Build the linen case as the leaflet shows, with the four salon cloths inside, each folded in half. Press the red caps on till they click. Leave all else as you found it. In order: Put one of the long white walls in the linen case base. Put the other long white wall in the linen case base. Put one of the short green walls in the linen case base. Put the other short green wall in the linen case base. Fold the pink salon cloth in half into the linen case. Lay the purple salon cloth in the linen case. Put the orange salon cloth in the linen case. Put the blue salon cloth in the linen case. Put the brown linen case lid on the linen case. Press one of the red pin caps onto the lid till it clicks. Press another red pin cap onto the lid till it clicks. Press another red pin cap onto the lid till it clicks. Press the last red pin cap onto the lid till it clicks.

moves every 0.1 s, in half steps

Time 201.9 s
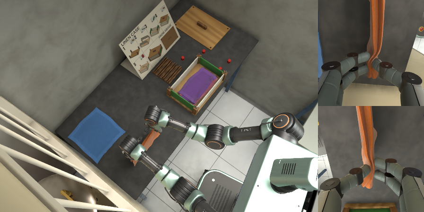C568 R486856363498600502419498559003t500491643i512512646m488511645e562809338 L460856326499600501581501442001t500509643i512491645m488490645e523800275

R503454499e497452505 L501454498t500480489e493448501
R503452499e497452505 L501454498e496450500
R503456499e497452505 L504456497i500517492e496452500
R503454499e497452505 L504454497e496450500
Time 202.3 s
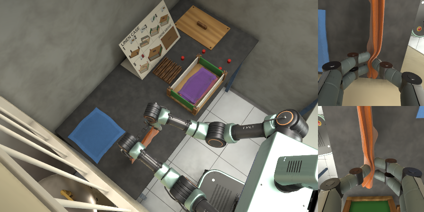C568 R486847363499600502419498559003t500491643i512512646m488511645e562800338 L459847326499600501581502442001t500509643i512491645m488491645e522791275

R503452499e497450505 L504452497e496448500
R503454499e497450505 L504454497e495448502
R503452499e497450505 L503452499e495448502
R503454499e497452505 L503454499e493448501
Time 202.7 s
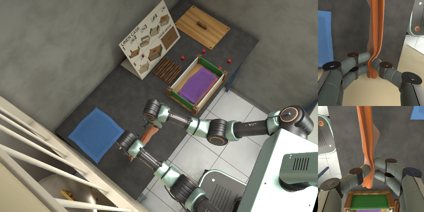C568 R486837363498600502419498559003t500491643i512512646m488511645e562790338 L459837326499600501581502442001t500509643i512491645m488491645e523782275

R503452499e497452505 L503452499e493448501
R504452497e497452505 L504452497e496450500
R504454497e497452505 L502452496e496450500
R503454499e497450505 L504452497e494450499
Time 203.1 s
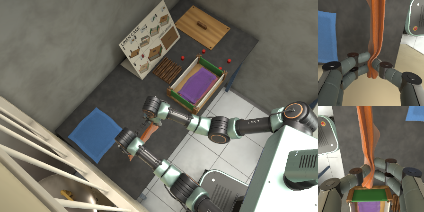C568 R486828363498600502419498559003t500491643i512512646m488511645e562781337 L459828326499600501581502442001t500509643i512491645m488491645e523773275

R503456499e497452505 L504456497e494448499
R503462499e497452505 L504462497e494448499
R503474499e497460505 L504474497e494456499
R503484499e497476505 L504484497e494472499
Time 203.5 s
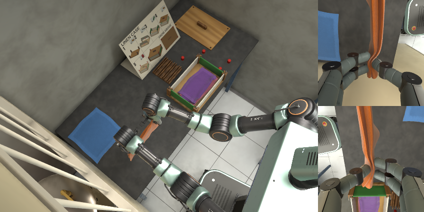C568 R486822363499600502419498559003t500491643i512512646m488511645e563773338 L460822326499600501581501442001t500509643i512491645m488491645e523764275

hold
hold
L501496498
hold
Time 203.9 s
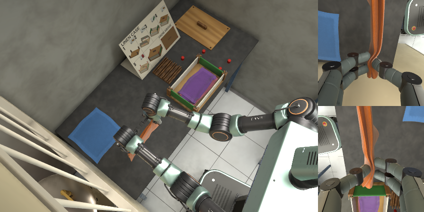C568 R486822363499600502419498559003t500491643i512512646m488511645e563772338 L459821326499600501581502442001t500509643i512491645m488491645e522763275

hold
hold
hold
L504496497
